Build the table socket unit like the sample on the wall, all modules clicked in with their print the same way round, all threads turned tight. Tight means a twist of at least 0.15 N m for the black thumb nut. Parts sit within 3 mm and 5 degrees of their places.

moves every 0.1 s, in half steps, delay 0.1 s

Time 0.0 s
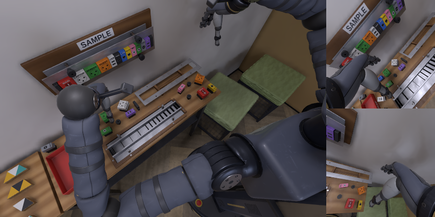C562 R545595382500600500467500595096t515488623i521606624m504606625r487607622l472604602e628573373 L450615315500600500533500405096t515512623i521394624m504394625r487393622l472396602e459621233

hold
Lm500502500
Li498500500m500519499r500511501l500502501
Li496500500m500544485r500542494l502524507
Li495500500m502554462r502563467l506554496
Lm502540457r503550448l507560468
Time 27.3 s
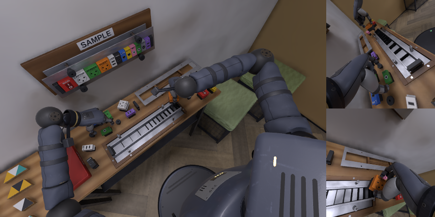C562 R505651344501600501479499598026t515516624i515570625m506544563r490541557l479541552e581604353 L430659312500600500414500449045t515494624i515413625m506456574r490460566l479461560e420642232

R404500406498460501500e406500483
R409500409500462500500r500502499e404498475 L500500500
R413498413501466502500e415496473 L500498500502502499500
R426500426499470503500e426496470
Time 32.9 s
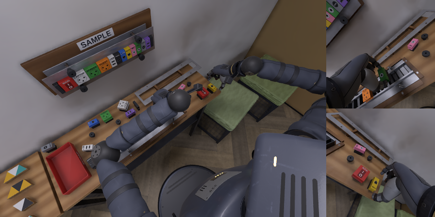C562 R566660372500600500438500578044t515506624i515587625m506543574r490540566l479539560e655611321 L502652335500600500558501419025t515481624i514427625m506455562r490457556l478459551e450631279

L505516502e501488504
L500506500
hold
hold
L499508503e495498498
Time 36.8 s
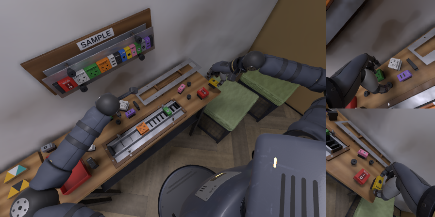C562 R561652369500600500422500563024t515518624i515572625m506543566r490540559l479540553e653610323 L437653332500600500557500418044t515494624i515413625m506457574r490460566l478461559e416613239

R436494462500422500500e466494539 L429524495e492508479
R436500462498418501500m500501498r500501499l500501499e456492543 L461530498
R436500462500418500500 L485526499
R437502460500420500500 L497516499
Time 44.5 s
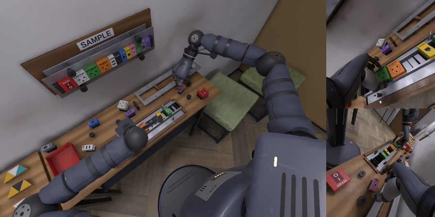C562 R524660373500600500441500419044t515506624i515587625m506544575r490540566l478539559e601608353 L464665307499600500562500421026t515482624i516428625m506455562r490458556l478458550e416619237

L502530499t503479495i501519495r500499500
L499530498
L499528498t502480496
hold
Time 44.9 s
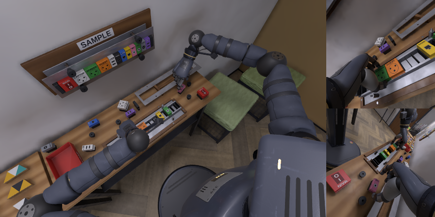C562 R524659372500600500441500419044t515506624i515587625m506544575r490540566l478539559e601608353 L464666307499600501562502422026t514482624i515428624m506455562r490457556l478458550e416620237

hold
L499532496
L499536496
hold
hold
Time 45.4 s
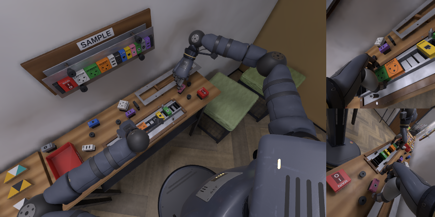C562 R524659372500600500441500419044t515506624i515587625m506544575r490540566l478539559e601608353 L464667307499600502562502422026t514482624i514428624m506455562r490457556l478458550e416621237

R496512506t500505500i500495500 L499516496t502484498i502514498e497498499
R496524506498502501500t500506500i500494500 L499502496t501495500i501505500e498490501
R498532505i500494500 L497500499t500501500i500499500
R501530502500500500500t500505500i500495500 L499498498t500502500i500499500
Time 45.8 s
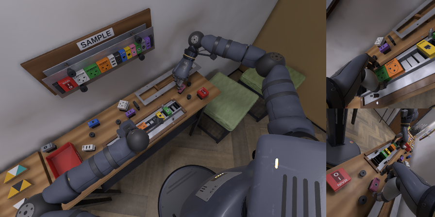C562 R524663373500600500440500420037t515510624i515582625m506544575r490540566l478539559e601610353 L464666307499600500562501422027t514483624i515427625m506455562r490457556l478458550e416619237

R502524499i500495500 L499486498t499503500i499497500
R500518500t500504500i500495500 L499468498500498500500t499504500i499497500
R500510500t500504500i500495500 L492444497500494500500t500509500i500488500m500501505r500502503l500502504
Rt500504500i500495500 L478432493500488500500m500502507r500503504l500501503
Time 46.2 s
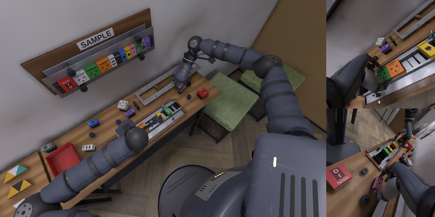C562 R524667373500600500440500420029t515515624i515576625m506544575r490540566l478539559e600612353 L463662307499600500563500423033t514487624i514423625m506455563r490457556l478458551e416616237

Rt500504500i500496500 L437450481500466500500t501505500m500501508r500500505l501502505
Ri501497500 L396480469499442498500m500500506r500501503e488484451
Rt501510499i501490498m500500497r500500498l501501498 L372496463499428498500m500500504r500500502l500500502e487492445
R498498501t501518497i502482496r500500497 L368500463500426500500i501499501m500500503r500500502l500500502e487498445
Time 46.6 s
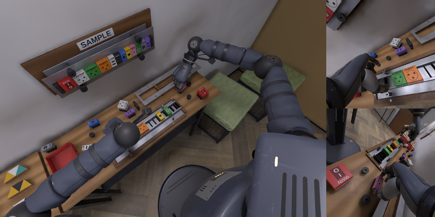C562 R524668373500600500440500420027t515517624i515574625m506543574r490540566l478539559e601612353 L448653302500600499584499445044t515494624i514413625m506456572r490459562l479461556e413612228

R500486500t502520496i502481495m500500497r500500497l501500497e500488500 L372500463501428502500r500500502e491488454
R500468500t502521496i503480495m500500497r500500497l501500497 L379500465501430502500r500500502e495482464
R500446500m500500497r500500497 L400510470501442502500r500500502l500500502e496492474
R498434494500506500500m500500497r500500497l500500498 L424524476500456500500r500500502e499506485
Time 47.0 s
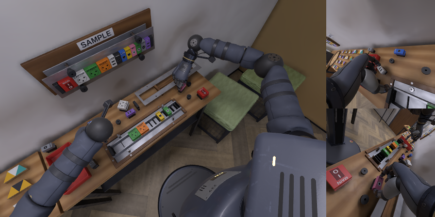C562 R524663373500600500440500420025t515518624i515572625m506544570r490540562l479539556e601609353 L421653295501600500600499494044t515494624i515412626m506456574r490459564l478461558e412610220

R486436482500526500500i502480495m500500497r500500497l500500498 L454530488498474501500
R477452462500550500500 L481528496499488503500r500501501l501500501
R470474449500568500500m500500497r500501497l500501498 L497518499501498502500
R467492442500576500500e550474485 L502506499
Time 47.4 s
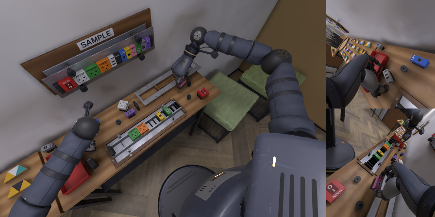C562 R520651368500600500422500437025t515518624i515572625m506544567r490540559l479540553e609604351 L413659293500600500599500511044t515494624i515412626m506456574r490460566l479461560e412612219

R464500439500578500500m500500497
R462500440498578501500m500501498r500501499l500501499e523454487
R465498447499570503500e509450490
R471500451499564503500e493450492
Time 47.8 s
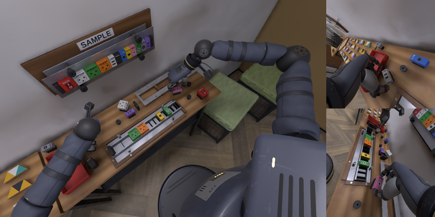C562 R513651356501600500401501488025t515518624i515572625m506544563r490541557l478541552e614595348 L413659293500600500599500510044t515494624i515412626m506456574r490460566l479461560e412612219

R474500454498560501500r499501499l500501499
R472500455500560500500
R471500458500560500500e454490509
R469500454500562500500e441504514
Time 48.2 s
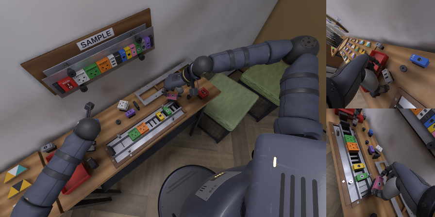C562 R507651346500600500405500531025t515518624i515572625m506545563r490542556l478542551e607588348 L413660293500600500599500510044t515494624i515412626m506456574r490460566l479461560e412612219

R469500452500568500500
R469498454500566500500
R472498460501556502500
R480508471501538502500
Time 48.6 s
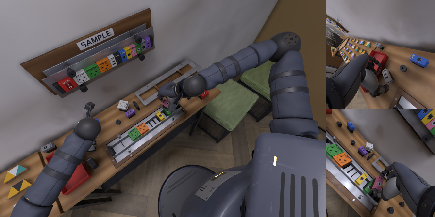C562 R500651336500600500428500570025t515518624i515572625m506545563r490542556l478542551e590585350 L413660293500600500599500510044t515494624i515412626m506456574r490460566l479461560e412613219

R492518484500522500500
R498518494
R499510498
hold
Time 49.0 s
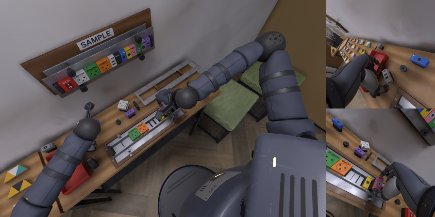C562 R498654333500600500439500579025t515518624i515572625m506545563r490542556l478542551e584586350 L413660293500600500599500510044t515494624i515412626m506456574r490460566l479461560e412613219

hold
R500500500500502500500
R498508501
R498516501
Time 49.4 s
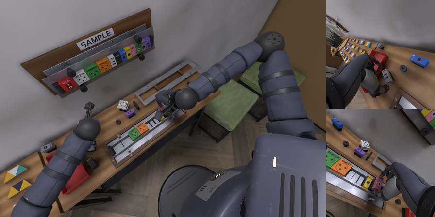C562 R498655333500600500440500580025t515518624i515572625m506545563r490542556l478542551e583586350 L413660293500600500599500510044t515494624i515412626m506456574r490460566l479461560e412613219

R498524501e492508501
R498530501e490510502
R500532500
R500530500
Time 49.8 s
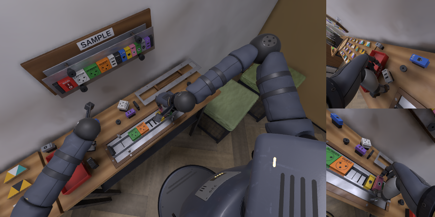C562 R498661333500600500440500580025t515518624i515572625m506545563r490542556l478542551e581589350 L413660293500600500599500510044t515494624i515412626m506456574r490460566l479461560e412613219

R502530499
R502534499
R502540499500502500500
R502544499
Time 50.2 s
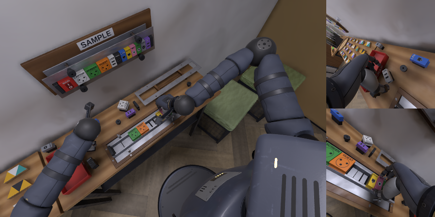C562 R498665333499600501440498580025t514518624i515572625m506545563r490542556l478542551e580592351 L413659292500600500599500510044t515494624i515412626m506456574r490460566l479461560e412613219

R502542499
R502528499
hold
hold
R502514499t501511499i501490499 L497512503t500494501i500504500
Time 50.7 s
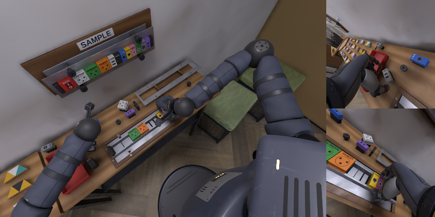C562 R498667333499600501440498580025t514518624i515571624m506545563r490542556l478542551e580593351 L413659292500600500599500510044t515494624i515412626m506456574r490460566l479461560e412613219

R502502499t501500500i500500501e499490498 L496524501
R502500499t500498500i500501500 L496530501t500496500i500504500
R502498499t500497500i500502500 L498530501500498500500t500498500i500504500
R502486499t500497500i500503500 L500524500t500498500i500504500
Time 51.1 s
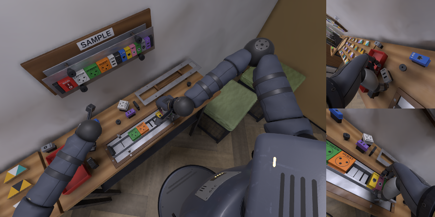C562 R498667333500600501440499580028t514516624i515574625m506545563r490542556l478542551e580592351 L413664292500600500599500511037t515488625i515417626m506456574r490460566l479461560e412615219

R503468501t500493500i500509500m500499503r500499502l500499501 L502518499t500497500i500504500
R506446504t501492500i501512500m500500506r500498506l501497503 L501510497i500505500
R519436510m500499507r500499505l500499504 Lt501497500i500505500
R552452529497500503500i500505500m500500506l500499503 L500500500t501496500i500506500
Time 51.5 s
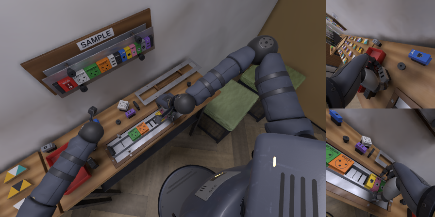C562 R499658334500600501440499580041t514508624i515584625m506544567r490540560l478540553e584587350 L413668292500600500599500511031t515485625i515422626m506456574r490460566l479461560e412616219

R586474551494502507500m500500505r500500502l501499505e632500496 Lt500496500i500506500
R609492565492504507500r500500502e658518486 Lt500495500i500506500
R616498567493502509500r500500502l501500504e666534470 L503496501t500496499i500505499
R615502565495502508500m500500501r500500502l500500502e661546455 L500484500t501488498i501512497m500500497r500500498l500500498
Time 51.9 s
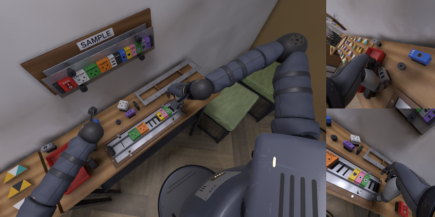C562 R517653344495600496442500581044t515506624i515587625m506544573r490540563l479539558e615591347 L413668292500600500599500511027t515483625i515426626m506456574r490460566l479461560e412616219

R612500564495502508500r500500502e650550440 L499470498t501480496i502519495r500500497
R610500563492504507500r500500502e630548431 L500448500t501479496i502519495m500500497r500500497l501500497
R605502560494504507500 L507434502500504500500t502478495i503520495m500500497r500500497e499470503
R586512551496502506500 L536436516500516500500t502478495m500500497r500500497l501500498
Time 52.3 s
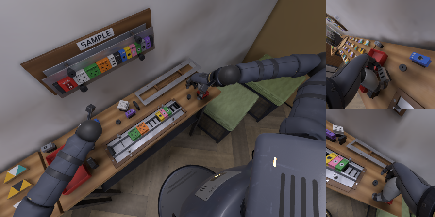C562 R540653357489599492443500582044t515506624i515587625m506544574r490540565l478539560e643601333 L413659292500600500599500511025t515482624i515428625m506456571r490460563l479461557e412612219

R564522539498502505500 L571452528500532500500m500500497r500500497l500500498e504444528
R536530522 L599476539498544501500t501479496i502521495m500500497r500500497l500500498e508446544
R516530509 L612490545500550500500e513470557
R503518503 L619502546499552498500m500500497r500499497l500499498e514494563
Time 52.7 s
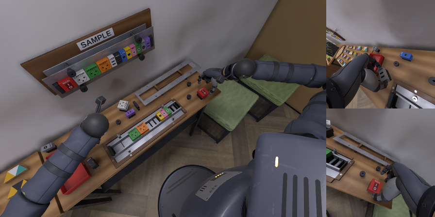C562 R552658364485598490444500583044t515506624i515587625m506544574r490540566l478539560e651607326 L429651299499600500599501486025t515482624i515428625m506456567r491460560l479461554e413603228

R498504501500500500500 L619500548499552498500e515492567
L619500546500552500500e522494573
L619500546500552500500m500499498r499499499l500499498e526494574
L616502545502550499500e529494570
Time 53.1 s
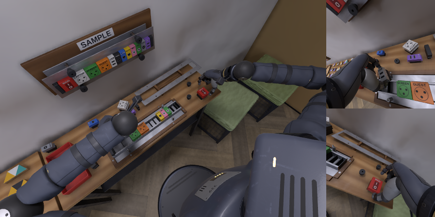C562 R552660364485598490444500583044t515506624i515587625m506544574r490540566l478539560e651606326 L454651309499600500587500450025t515482624i515428625m506456564r491459557l479459553e418602243

L608502542501548497500
L591500536499540498500r500498499
L571502528500532500500
L543512518502520499500
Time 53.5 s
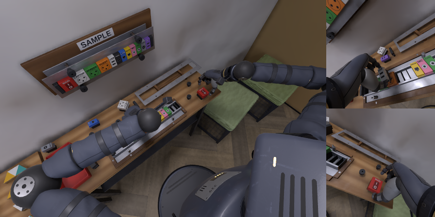C562 R552660364485598490444500583044t515506624i515587625m506544574r490540566l478539560e651607326 L476651317499600499566500425025t515482624i515428625m506455563r490458556l478459551e425601256

L520520507501510497500
L505514502
hold
R502500499 L500500500
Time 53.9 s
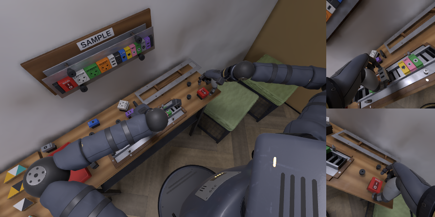C562 R552660364485598490444500583044t515506624i515587625m506544574r490540566l478539560e651607326 L480654319500600500561500420025t515482624i515428625m506455563r490457556l478459551e425603258

hold
L497502499
L496510500
L494518502500502500500
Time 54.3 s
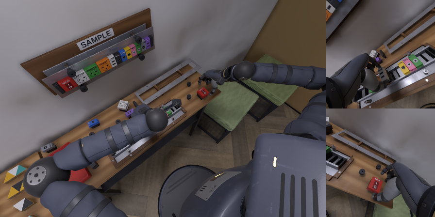C562 R552660364485598490444500583044t515506624i515587625m506544574r490540566l478539560e651607326 L480654319500600500561500421025t515482624i515428625m506455563r490457556l478459551e425604257

L496526501
L498528501
L500530500e501510502
L500530500
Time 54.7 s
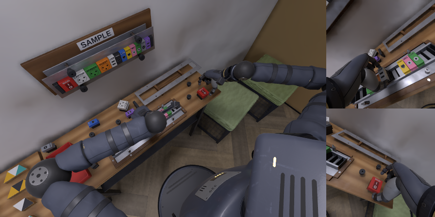C562 R552660364485598490444500583044t515506624i515587625m506544574r490540566l478539560e651607326 L479660319500600500560500420025t515482624i515428625m506455563r490457556l478459551e425607257

L500530500
L499534498500498500500
L500544500
L499546498
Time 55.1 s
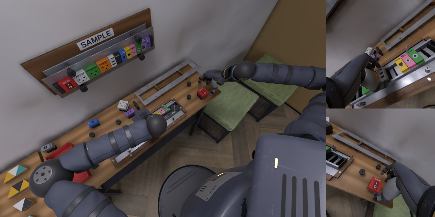C562 R552659364485598491444500583044t515506624i515587625m506544574r490540566l478539560e651607326 L479665319500600501561501420025t514482624i515428625m506455563r490457556l478459551e425609258

L499544498
hold
hold
hold
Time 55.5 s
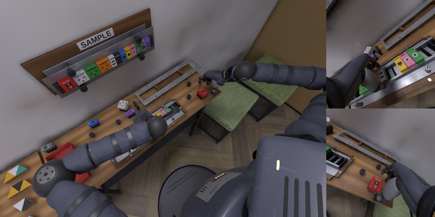C562 R553659364485598491444499583044t515506624i515587625m506544574r490540566l478539560e651607326 L480667319500600502561502421026t514483624i514429625m506455563r490457556l478459551e425611258

R497512503t500505500i500494500 L499516498t502489498i502510498
R497524503 L499502498t500499500i500500501
R497532503t500505500i500495500 L499500498t500502500i500499500
R499530503t500504500i500495500 L499498498t500503500i500498500
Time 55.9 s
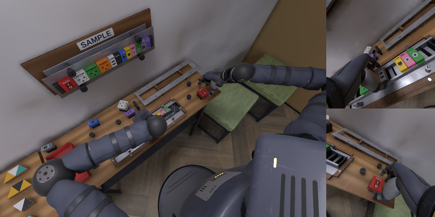C562 R552664364485598490444500583037t515511624i515582625m506544574r490540566l478539560e651607327 L479666319500600500561500421028t514484624i514427626m506455563r490457556l478459551e425610258

R500524500t500504500i500495500 L499484498t500503500i500497500
R499518498500500500500t500504500i500495500 L497466499t500507500i500491500m500501503r500501502l500501501e499474496
R502510499t500504500i500495500 L492442501499506503500t500509500i500487500m500501506r500503503l501503503e491460487
Rt500504500i500495500 L479432502498518505500t501506500m500500506r500502506l500502505e485458472
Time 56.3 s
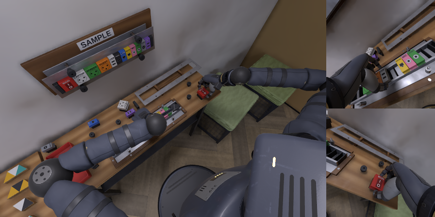C562 R552668364486598490444500583029t515516624i515576625m506544574r490540566l478539560e650608327 L479660319500600500559500420039t514491624i514418626m506456566r490459558l478460552e425606256

R500500500t500504500i500495500 L446452504494542511500m500500506r500501504e467470438
Rt501500500i500499500 L413482503491564516500i501499500m500500505r500500503l500500502e452488403
Rt501508499i501492499m500500499r500500499l501500499 L396498503493576520500m500500504r500500502l501500502e454502391
R497496499t501516498i502485497m500500497r500500497l501500497 L394502502496580523500r500500502e463504394
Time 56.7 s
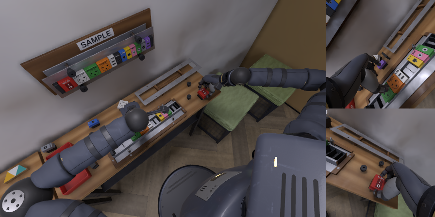C562 R552668364486598490444500583027t515517624i515574625m506544574r490540565l479539559e650608327 L463653320488599497522500403044t515494624i515413625m506456573r490460562l478461556e417602239

R500486500t501520496i502480495 L396502502500578523500r500500502l501500502
R502470499m500500497r500500497l501500497 L402500501502576523500m500500501r500500502l500500502e482502415
R500454500t502521496i503479495m500500497r500500497l501501497 L408500501505570519500r500500502e489504433
R497442499t501521496m500500497 L415500501506564517500l500500501e493506443
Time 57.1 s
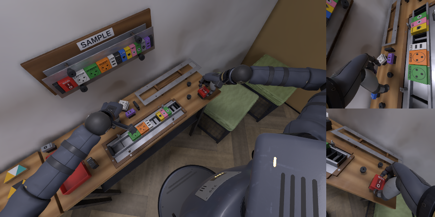C562 R552662364485598490444500583025t515518624i515573625m507544570r490540561l479539555e651607327 L441653321474596509469500405044t515494624i515413625m506456574r490460565l479461559e412603221

R489440494m500500497r500501497l500500498 L418502499508560516500
R462454474m500500497l500500498 L419500501510560515500
R433468455500498500500e452458542 L421500500510560515500
R413484441m500500497r500501498l500501498 L422508498511556513500
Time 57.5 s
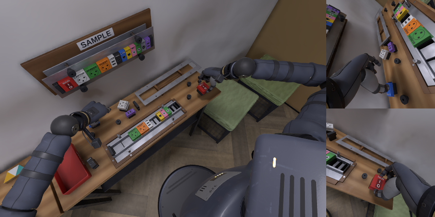C562 R545652359486598490443500582025t514518624i516573625m507544566r490541559l479540553e646603331 L424653322472592527432500427044t515494624i515413625m506456574r490460566l479461559e411606214

R396492431 L429518499512552510500
R387500424 L448528499509540507500
R382500421498498501500t502521496m500501498r500501498l500501499e361452562 L475532501504522505500
R384500421e350456549 L492526501501508504500
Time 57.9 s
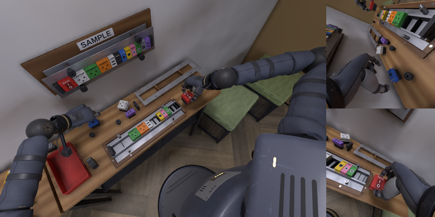C562 R521651344486598490443500582025t514518624i516573625m507544564r490542557l478541551e622592345 L413658322476589540414500449044t515494624i515413625m506456574r490460566l479461559e411612215

R386498422500498500500e344464534
R386500422500498500500e343472520
R384500421e341478504 L502500499
R384500421501498502500e344484489
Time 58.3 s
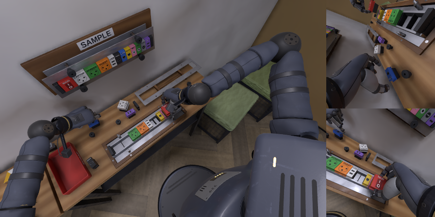C562 R497651327486599490442501581025t514519624i516573625m507545563r490543556l478541551e588586350 L413660322476588540414500449044t515494624i515413625m506456574r490460566l479461559e411613215

R386500420e351492476
R386498420501498502500e360496464
R386500420500498500500e366502453
R384498422e375506443
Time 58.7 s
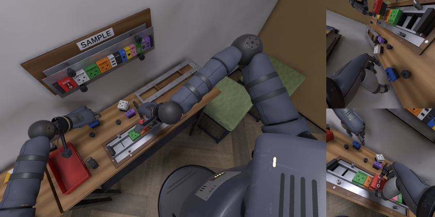C562 R472651311486599490441500581025t514519624i516573625m507545563r490543556l478541551e557585342 L413660322476588540414500449044t515494624i515413625m506456574r490460566l479461559e411612215

R390500425500498500500e385526441
R401498431t503521495e401552448
R416500442499498503500e422566459
R439506459e445566470
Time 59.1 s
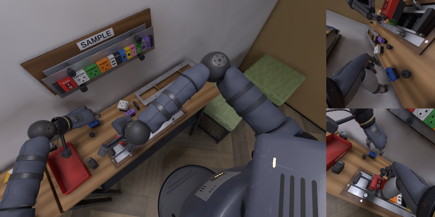C562 R451651296487599489440501580025t515519624i516573625m507545563r490543556l478541551e536594331 L413660322476588540414500449044t515494624i515413625m506456574r490460566l479461559e411612215

R466516479e469548482
R486518491e486530492
R497510497e494508496
Re500500500
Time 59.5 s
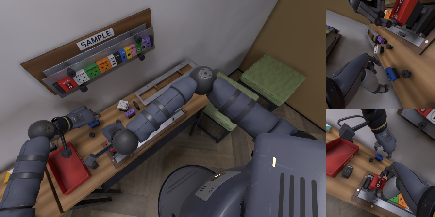C562 R446654293486598489440501580025t516519624i516573625m507545563r490543556l478541551e531600328 L413660322476588540414500449044t515494624i515413625m506456574r490460566l479461559e411612215

hold
hold
R501508502501498497500e498514501
R499518503501496497500e499526503
R498524501e499534503
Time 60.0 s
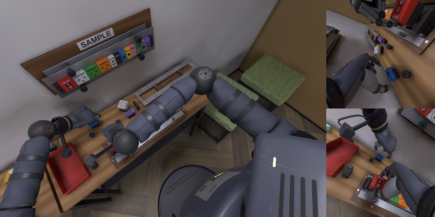C562 R446655293487599489439501579025t516519624i516573625m507545563r490543556l478541551e531603329 L413660322476588541414500449044t515494624i515413625m506456574r490460566l479461559e411613215

R500528500e499536503
R500528500e499540503 Le500504500
R500530500e500544500 Le500506500
R500532500e500536500
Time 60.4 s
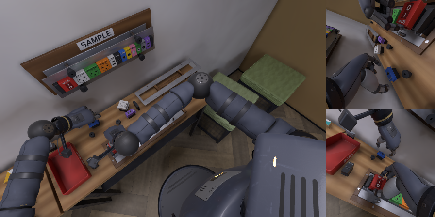C562 R446661293487599489438501579025t516519624i516573625m507545562r490543556l478541551e531612329 L413660322476588541414500449044t515494624i515413625m506456574r490460566l479461559e411613215

R502534499500502500500e499526498
R502534499e501538497
R502534499e500546496
R500534500e500538496
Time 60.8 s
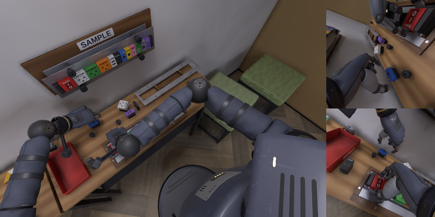C562 R446666293486598490439500579025t516519624i516573625m507545563r490543556l478541551e531618329 L413659322476588541414500449044t515494624i515413625m506456574r490460566l479461559e411613215

R500532500
hold
hold
R499514498t500516498i501484497 L494512502t500496500i500504500
